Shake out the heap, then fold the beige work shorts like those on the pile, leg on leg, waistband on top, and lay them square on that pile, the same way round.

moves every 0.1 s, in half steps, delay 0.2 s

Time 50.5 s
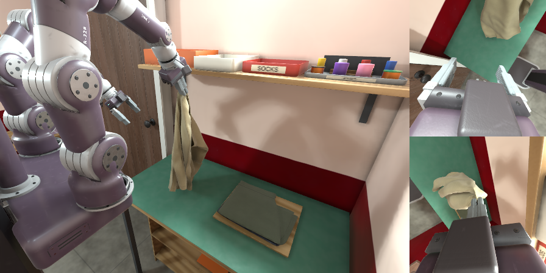C525 R479540442524582551556445562003e439475349 L412581477559580509476527407094e366487423

R494442501513494493500 L498488502507512493500
R494442503513494493500 L498490500507512493500
R494446501511494493500 L500490500507512493500
R496466498
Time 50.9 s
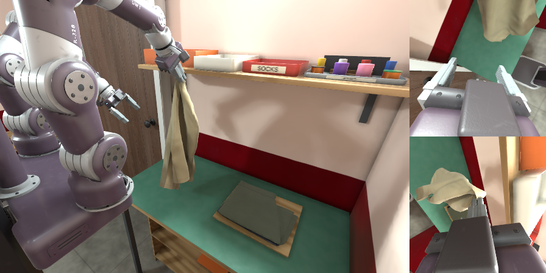C525 R478528442527575560549436559003e437474343 L412579478564576508470535411094e365488424

hold
R502498500502500500500
hold
R500498498
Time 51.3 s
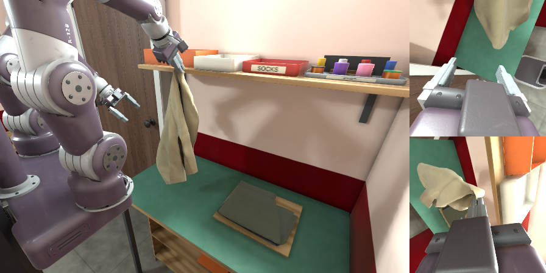C525 R477521443527572564546432557003e436474340 L412578479567574507466539414094e364488424

hold
hold
L498498496
R499498494
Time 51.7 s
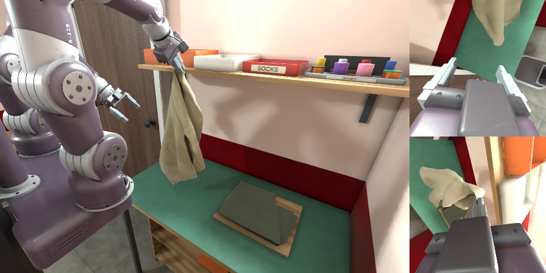C525 R477521443527571565546431557003e436474340 L412578479567574507466538414094e364488424

L500498496
hold
R498496498
hold
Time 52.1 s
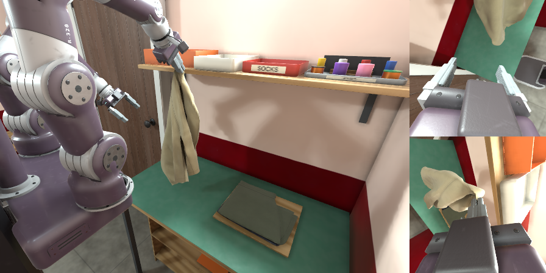C525 R477521443527571565546431556003e436475340 L412578478567574507466538414094e364488424

L498498498
R500498498
hold
hold
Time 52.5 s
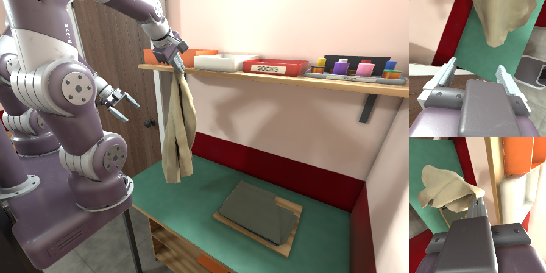C525 R477521443527571565546431557003e436474340 L412578478567574507466538414094e364488424

hold
hold
L500498498
hold
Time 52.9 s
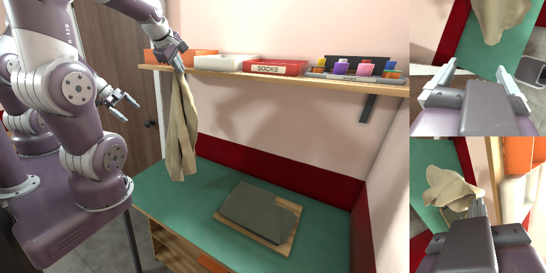C525 R477521443527571565546431557003e436474340 L412578478567574507466538414094e364488424

hold
hold
hold
hold
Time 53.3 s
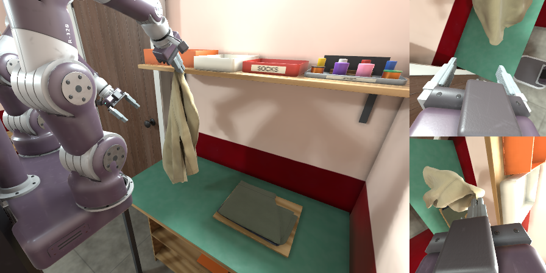C525 R477521443527571565546431557003e436474340 L412578478567574507466538414094e364488424

hold
hold
hold
hold
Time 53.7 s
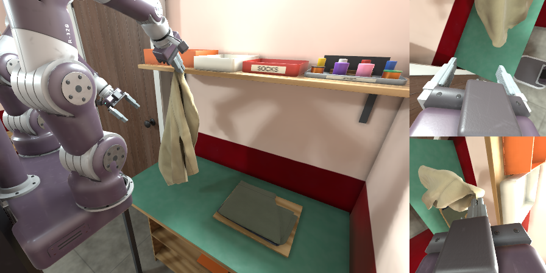C525 R477521443527571565546431557003e436474340 L412578478567574507466538414094e364488424

hold
hold
hold
hold
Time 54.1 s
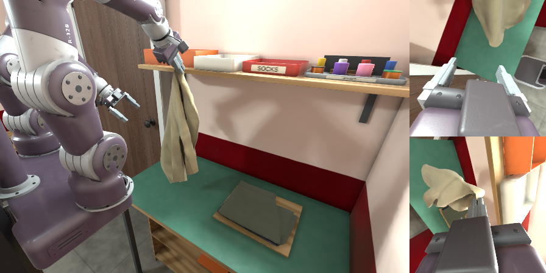C525 R477521443527571565546431557003e436474340 L412578478567574507466538414094e364488424

hold
hold
hold
hold
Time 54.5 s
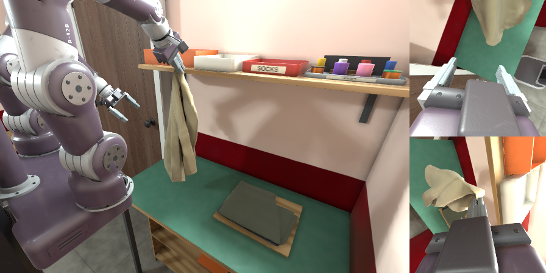C525 R477521443527571565546431557003e436474340 L412578478567574507466538414094e364488424

hold
hold
hold
hold
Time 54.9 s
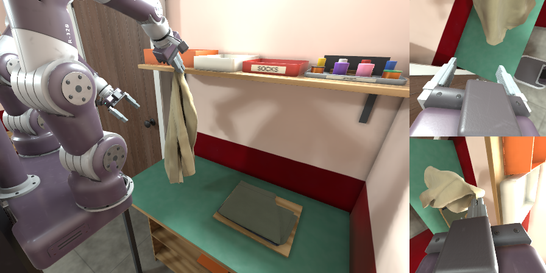C525 R477521443527571565546431557003e436474340 L412578478567574507466538414094e364488424

hold
hold
hold
hold
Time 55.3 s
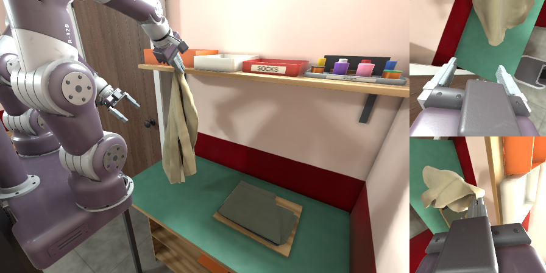C525 R477521443527571565546431557003e436474340 L412578478567574507466538414094e364488424

hold
hold
hold
hold
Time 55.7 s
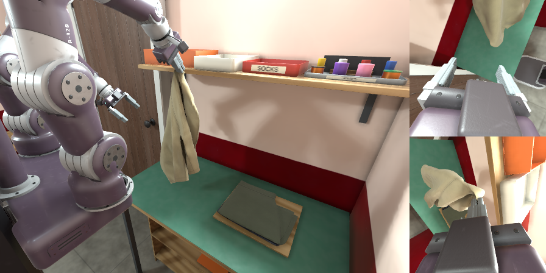C525 R477521443527571565546431557003e436474340 L412578478567574507466538414094e364488424

hold
hold
hold
hold
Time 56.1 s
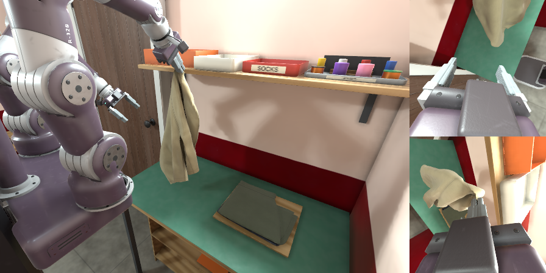C525 R477521443527571565546431557003e436474340 L412578478567574507466538414094e364488424

hold
hold
hold
hold
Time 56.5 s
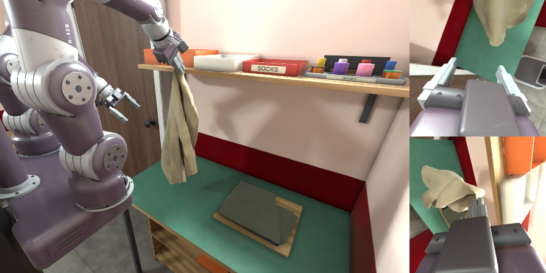C525 R477521443527571565546431557003e436474340 L412578478567574507466538414094e364488424

hold
hold
hold
hold
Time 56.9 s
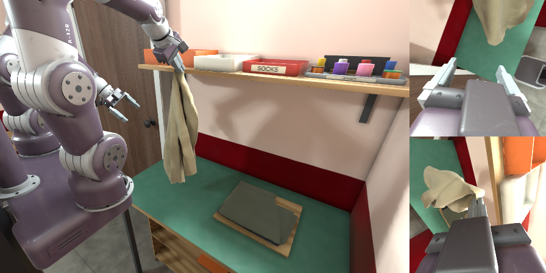C525 R477521443527571565546431557003e436474340 L412578478567574507466538414094e364488424

hold
hold
hold
hold
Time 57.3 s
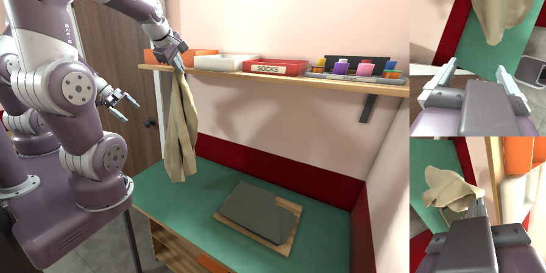C525 R477521443527571565546431557003e436474340 L412578478567574507466538414094e364488424

hold
hold
hold
hold
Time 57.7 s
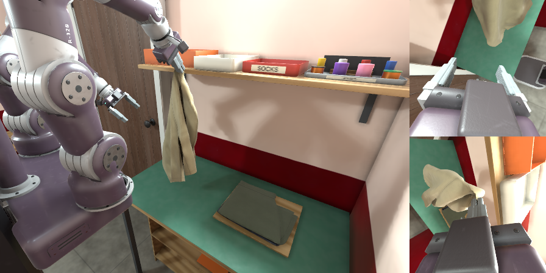C525 R477521443527571565546431557003e436474340 L412578478567574507466538414094e364488424

hold
hold
hold
hold
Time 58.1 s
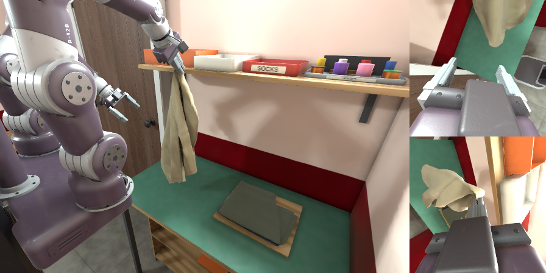C525 R477521443527571565546431557003e436474340 L412578478567574507466538414094e364488424

hold
hold
hold
hold
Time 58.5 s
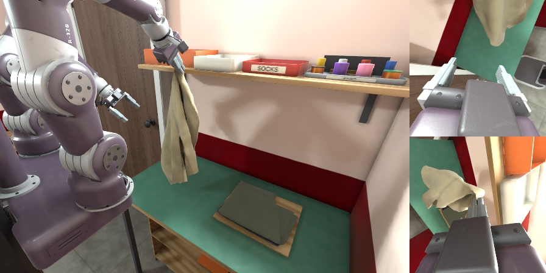C525 R477521443527571565546431557003e436474340 L412578478567574507466538414094e364488424

hold
hold
hold
hold
hold
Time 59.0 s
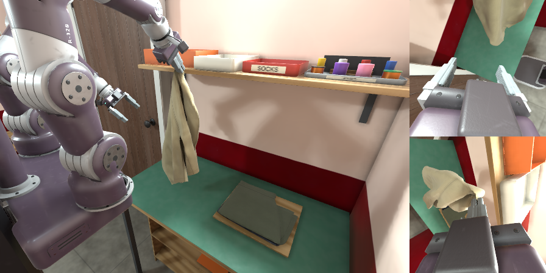C525 R477521443527571565546431557003e436474340 L412578478567574507466538414094e364488424

hold
hold
hold
hold
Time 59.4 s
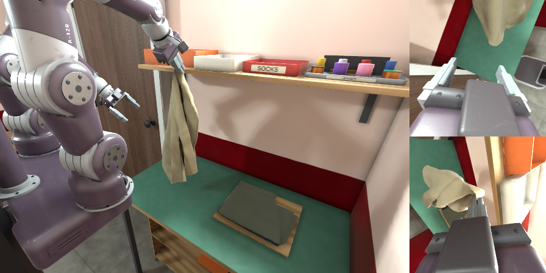C525 R477521443527571565546431557003e436474340 L412578478567574507466538414094e364488424

hold
hold
hold
hold
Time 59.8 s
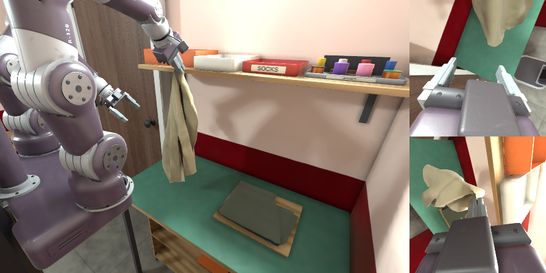C525 R477521443527571565546431557003e436474340 L412578478567574507466538414094e364488424

R500500496500494496500 L500494498
R498504496495488492500 L500490498
R498508496493486491500 L500488498502500498500e500492498
R498508496493484491500e500496502 L500488498e500488500
R498510496493482489500e500500504 L500486500e500488498
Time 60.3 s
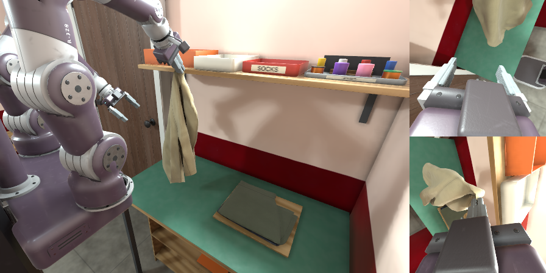C525 R477521442526572565541431560003e436474340 L412577478567574507466538414094e364488423

R497510494491482489500e500504502 L500488498502498498500e500492496
R497510494491480487500 L500484498e499490494
R497512494491478487500e500500502 L500484498502498498500e499490494
R497514494488476485500 L500482498
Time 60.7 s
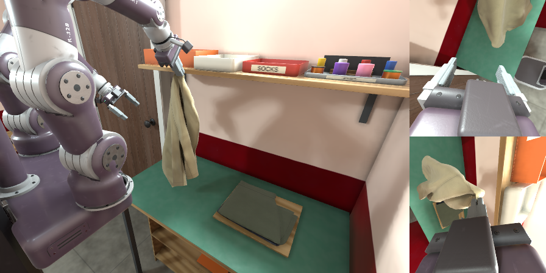C525 R477524442524574563528432568003e436474341 L412574479568573508467540414094e364485423

R497514494488474485500 L500482498502498498500
R499514494486474485500 L500480500
R499516494486472483500 L500480500502498498500
R497516494486472481500 L500480498502498498500
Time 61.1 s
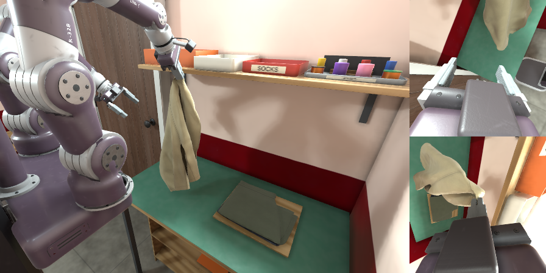C525 R476527441522576561507436577003e437474342 L412571479569572510469542414094e364484421

R497518492486472481500e502502504 L500478498504498496500e497488492
R497518492486472483500 L500478498
R497514494486472483500 L500480498502500498500
R499514494486472483500 L502480500502498498500
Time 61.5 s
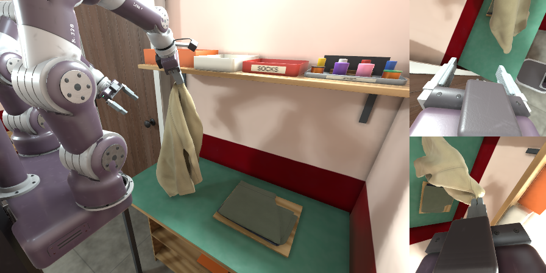C525 R476532441520580557483446582003e437474344 L412567479570571513471544415094e363482418

R499514494488474485500 L500480500502498498500
R499514494488476485500 L500482498502498498500
R499514494488478485500 L500482498502498498500
R499512494491478487500 L500484498
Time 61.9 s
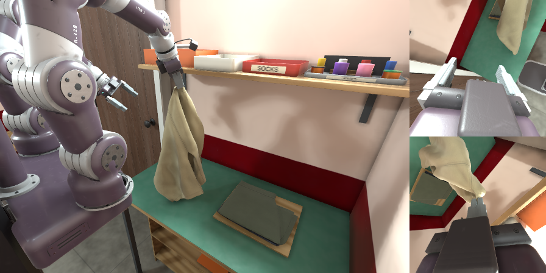C525 R476535440518583553460457581003e438475346 L412563479571569514473545415094e363480416

R499510494491480489500 L500486498502500498500
R499508494491482489500 L500486500
R500506496493484489500e500502502 L500488500502498498500e500492498
R500506496493486491500 L500488498e500490498
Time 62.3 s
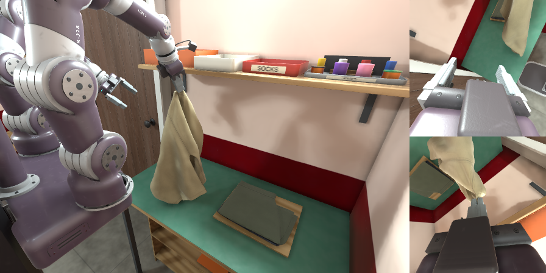C525 R476539439518585549444468576003e439475347 L412559479572568516474546415094e362480414

R498506496493486493500 L500490498
R498504496
hold
hold
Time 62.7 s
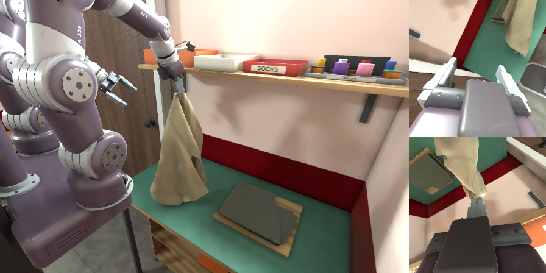C525 R476541439519586547434476571003e439475348 L412557479572567517476547415094e362478413

hold
R500496498500500498500
hold
hold
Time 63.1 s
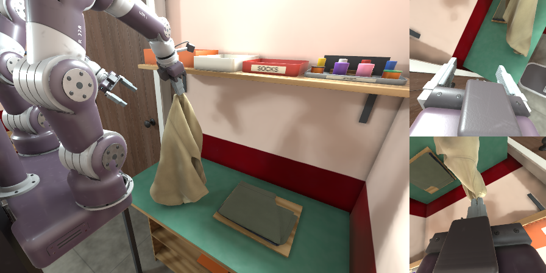C525 R476541439519586547433477570003e439475348 L413557479572567517475547415094e362478413

hold
hold
hold
hold
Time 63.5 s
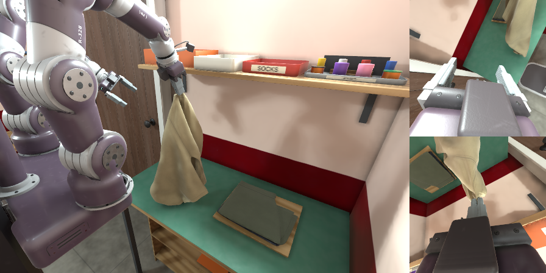C525 R476541439520586546433477570003e439475348 L412557479572567517475547415094e362478413

hold
hold
hold
hold
hold
